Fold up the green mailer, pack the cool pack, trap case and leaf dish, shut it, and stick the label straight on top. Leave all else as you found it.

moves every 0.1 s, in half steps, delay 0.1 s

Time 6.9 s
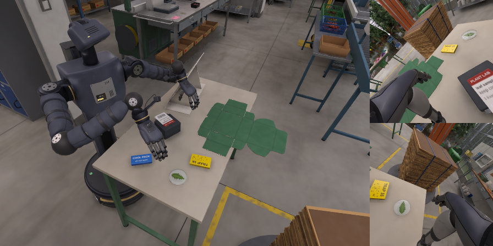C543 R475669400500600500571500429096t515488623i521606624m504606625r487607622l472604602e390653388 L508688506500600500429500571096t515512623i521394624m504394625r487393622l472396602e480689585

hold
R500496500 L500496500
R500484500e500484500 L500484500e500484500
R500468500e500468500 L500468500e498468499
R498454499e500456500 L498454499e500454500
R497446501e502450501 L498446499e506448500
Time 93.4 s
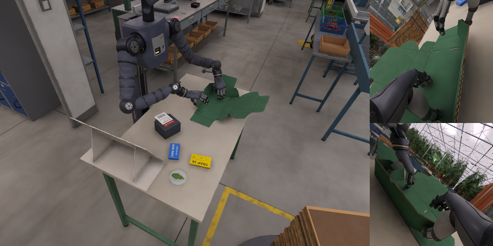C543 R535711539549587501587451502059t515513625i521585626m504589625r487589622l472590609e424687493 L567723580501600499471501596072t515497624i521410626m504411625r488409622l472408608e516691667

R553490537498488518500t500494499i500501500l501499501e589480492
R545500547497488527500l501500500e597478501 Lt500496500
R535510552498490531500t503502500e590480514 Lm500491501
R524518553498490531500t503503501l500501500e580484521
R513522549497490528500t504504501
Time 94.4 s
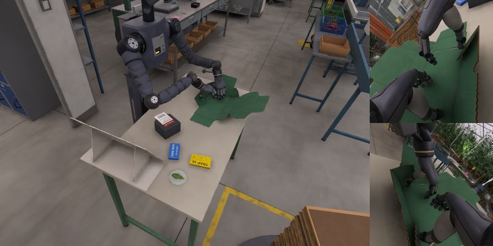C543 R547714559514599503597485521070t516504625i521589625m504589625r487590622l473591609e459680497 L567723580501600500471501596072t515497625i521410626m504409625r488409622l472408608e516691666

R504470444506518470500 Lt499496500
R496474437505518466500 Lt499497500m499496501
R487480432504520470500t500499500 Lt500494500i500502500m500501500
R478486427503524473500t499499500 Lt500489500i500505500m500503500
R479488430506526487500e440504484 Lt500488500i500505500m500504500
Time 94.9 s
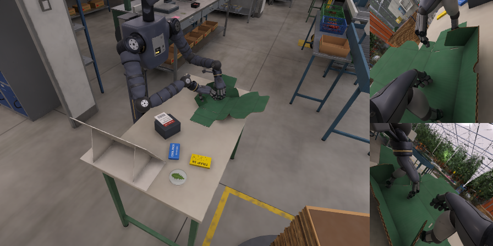C543 R546707546537593503593463506069t517505624i521589625m504589625r487590622l473591609e444684493 L567723580501600500471501596073t515497624i521410626m504409625r488409622l472408608e516691666

R490486437510524508500 Lt500489500i500504500
R502484444514524522500t499499500 Lt500492500i500503500m500503500
R507486448516522527500 L501522504t500495500i500502500m500501500
R517488449516522527500 Lt500497500i500501500
R531492445515524524500 Lt500498501
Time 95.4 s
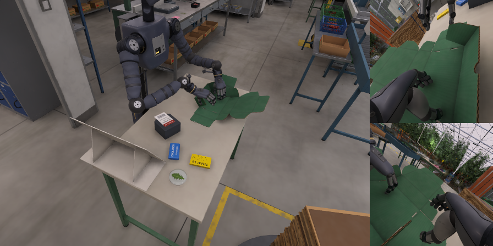C543 R543703529532595504593469482070t515504624i521589625m504589625r487590622l473591609e439681488 L567723580501600500471501596069t515495624i521411625m504410625r488409622l472408608e516691666

R555500449514524522500 Lt500499501i500500501
R583510454511522516500
R598516461509520511500
R596518465506520508500 Lt501500500i500499500
R573514472503516503500e556484523 L499522504
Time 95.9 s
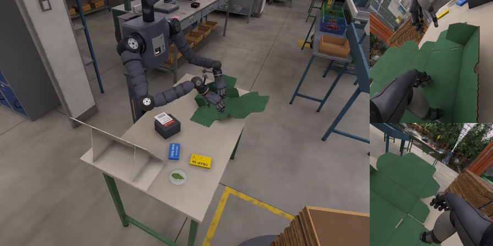C543 R558704517517598511591489460070t515504624i521589625m504589625r487590622l473591609e455678491 L567723580501600500471501596069t515495625i521411626m504411625r488409622l472408608e516691666

R536508487 Lt500501500m500499501
R510504497500502500500
L499522504
hold
R504518499
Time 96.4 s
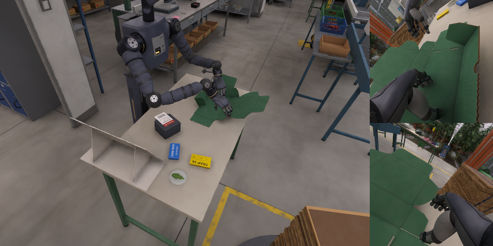C543 R567705513516598512588492453070t515504624i521589625m504589625r487590622l473591609e462675494 L567723580501600500471501596069t515495624i521411626m504411625r488409622l472408608e516691666

R504546499 Lm500499500
R503566499
R503570499501500503500
R496558505
R482536515
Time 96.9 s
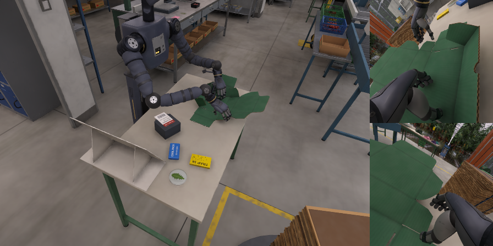C543 R567717513515598512588492453070t515504624i521589625m504589625r487590622l473591609e461679497 L567723580501600500471501596069t515495624i521411626m504411625r488409622l472408608e516691666

R468512521501500503500
R460490524504500508500
R454480529505500510500e482500485
R452478536505498510500i501493501
R457478545i501490502
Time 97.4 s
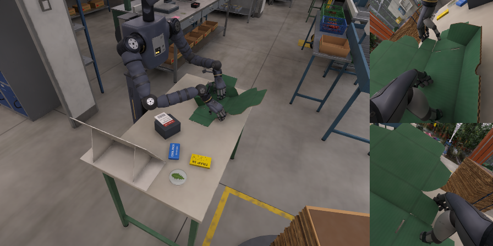C543 R559718518512598514588496452074t515504624i520597624m504589625r487590622l473591609e455681496 L567723580501600499471501596070t514497624i522413626m504410625r488409622l472408608e516691666

R472476552503498505500i501491501
R493480557i501494501
R518486559
R540494551
R554504539i501500500
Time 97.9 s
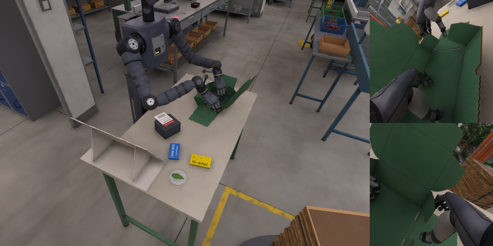C543 R553712531509598516588500453069t515504624i521586626m504589625r487590622l473591609e457683499 L567723580501600499471501596070t514497624i522413626m504410625r488409622l472408608e516691666

R556516529
R549528525i501502500
R533528520i501502500
Ri500503500
R506504500
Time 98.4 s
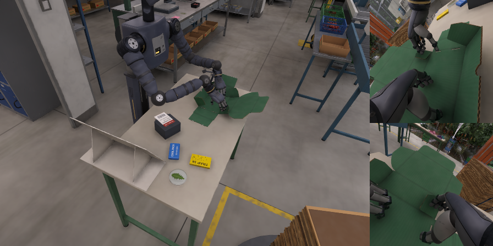C543 R565716540508598516589500453069t515504624i522586626m504589625r487590622l473591609e467682508 L567723580501600499471501596070t514496624i522413626m504410625r488409622l472408608e516691666

Ri500503499
Ri500503499
hold
hold
R507506498
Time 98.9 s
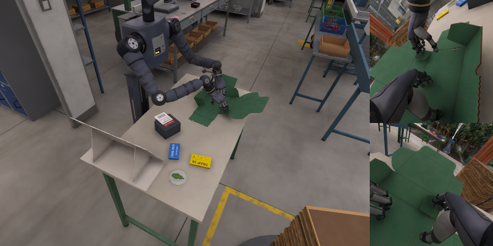C543 R565716540509598516588500453070t515504624i521589625m504589625r487590622l473591609e467682508 L567723580501600499471501596070t514496624i522413626m504410625r488409622l472408608e516691666

hold
Ri499501500
R504502499
hold
Rt500502500i500498500m500498500r500499500l499498500
R490488492t500510500i500489500m500490500r500490500l499490501e493494483
R470466482t500512500i500487500m500488500r500489500l500489500
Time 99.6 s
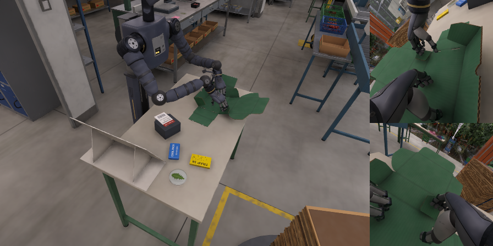C543 R566716540509598516588500453070t515504624i521590625m504589625r487590622l473590609e468682509 L567723580501600499471501596070t514496624i522413626m504410625r488409622l472408608e516691666

R458456475498492499500t500511500i500487500m500488500r500489500l500492499
R457460477494480500500t500510500i500495500m500495500r500495500l500493499
R468466483490464499500t500503500i500496500m500495500r500494500l500496500
R480470489487450496500t500503500i500496500m500496500r500495500l500497500
R486472491485444495500t500501500i501500500m500499500
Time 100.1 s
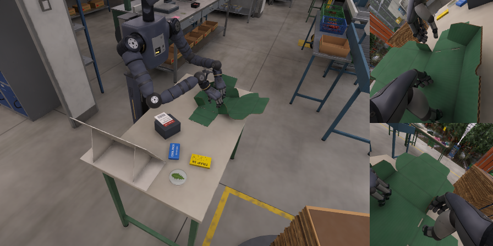C543 R555705534508599512596496471040t515519625i521574625m504574625r487575622l473575609e459678495 L567723580501600499471501596070t514496624i522413626m504410625r488409622l472408608e516691666

R488470492484442497500t501513497i500494499m500497499
R492474491485442495500t500501500i500501500m500499500
R498480493487442494500t500510498i500494499m500496499
R507488492490442492500t499496501i500501501m500500501
R520494492491442490500
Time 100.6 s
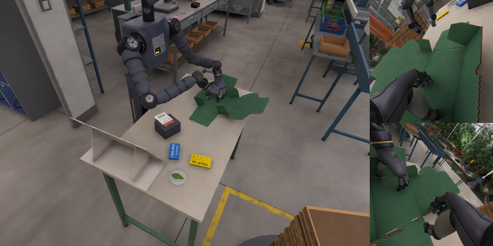C543 R552699532509600503598490520030t516526624i521571625m504571625r487572622l473574609e457671486 L567723580501600499471501596070t514496624i522413626m504410625r488409622l472408608e516691666

R525498494491442489500
R527502494491442489500
R528502493491442489500
R528502493493442489500
R528502493492440491500
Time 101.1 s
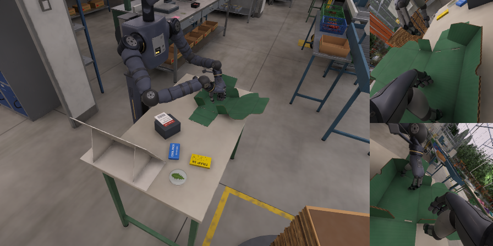C543 R558697531518598501572486568033t515523624i521571626m504571626r487572622l473574609e461663483 L567723580501600499471501596070t514496624i522413626m504410625r488409622l472408608e516691666

R527500494491442489500
R520500496494458492500
hold
R504504499498496499500
hold
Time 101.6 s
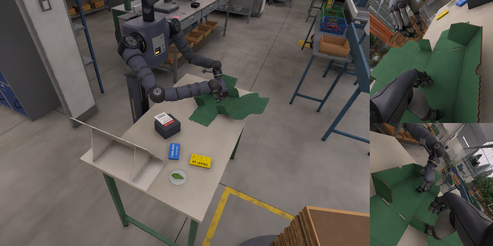C543 R563697529524597505539486591034t515523624i521571626m504571626r487572622l473574609e469660486 L567723580501600499471501596070t514496624i522413626m504410625r488409622l472408608e516691666

R504504499500500500500
R504516501
R502536501500502500500
R501548503
R503550503500502500500
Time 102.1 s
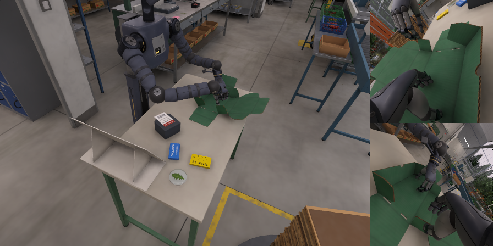C543 R563700530525597504539486591034t515523624i521571626m504571626r487572622l473574609e468662487 L567723580501600499471501596070t514496624i522413626m504410625r488409622l472408608e516691666

R503550503500504500500
R504552501
R502536501
R502516501
hold
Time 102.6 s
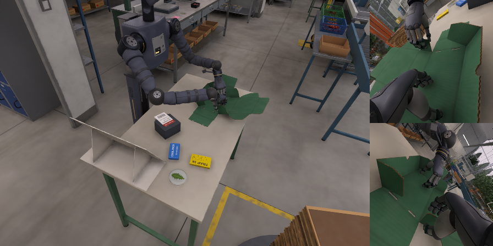C543 R562712530525597504541486590034t515523624i521571626m504571626r487572622l473574609e467667490 L567723580501600499471501596070t514496624i522413626m504410625r488409622l472408608e516691666

hold
Rt500505500i500494500m500494500r500494500l500495500
hold
Ri500494499m500494499r500494500l500495500
Rt500504500i500494499m500494499r500494500l500495500
Rt500504500i500495500m500495500r500494500l500495500
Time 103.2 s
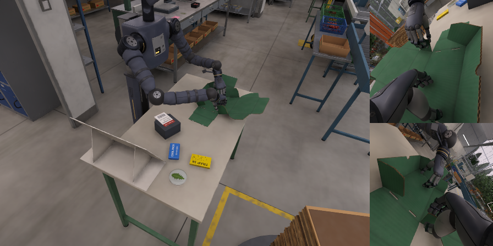C543 R562712531525597504541486590023t515527624i521565625m504565625r487566622l472569609e467667490 L567723580501600499471501596070t514496624i522413626m504410625r488409622l472408608e516691666

Rt500504500m500496500r500494500l500495500
Rt500504500i500496500m500495500r500494500l500495500
Rt500504500i500495500m500495500r500494500l500495500
Rt500504500i500495500m500495500r500494499l500495500
Rt500504500i500495500m500495500r500494499l500495500
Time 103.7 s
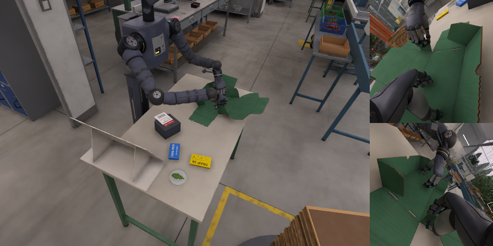C543 R562712531525597504541486590010t515533624i521558625m504557625r487557622l472561609e467667490 L567723580501600499471501596070t514496624i522413626m504410625r488409622l472408608e516691666

R504504499t500504500i500495500m500495500l500495500
Rt500504500i500495500m500496500r500498500l500495500
Rt500502500i500497500m500499500r501500500l500495500
Rt501511496i500495497m500498498r501499500l501494500
Rt502522491i499490495m501495497r500498499
